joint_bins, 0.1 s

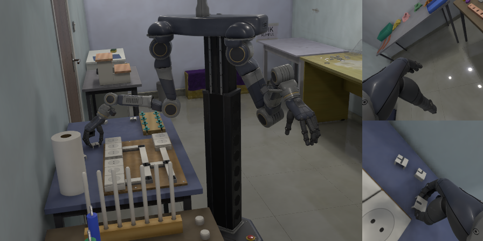R joints 56 -2 1 98 19 -64 -32, 332 -476 19, 1 0 -100, 87 -49 0, 32, tips 15 23 124, 23 70 125, 6 71 125, -10 40 64, -21 39 58. L joints 105 27 -49 119 16 -99 16, 268 538 215, 0 0 -100, -50 -87 0, 96, tips 15 12 123, 21 -106 124, 4 -106 125, -13 -107 122, -28 -104 102. Torso joints 652. Base. Camera 1607 1015 772, -76 -56 -33, -58 81 -6

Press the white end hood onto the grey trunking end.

128 128 128 128 128 128 128 45 128 128 128 128 128 128 128 128 128 128 128 127 128 128 128 128 128 128 128 128 128 128 255 128 128 128 128 128 128 128 128 128 128 128 128 128 128 128 128 128 128 128
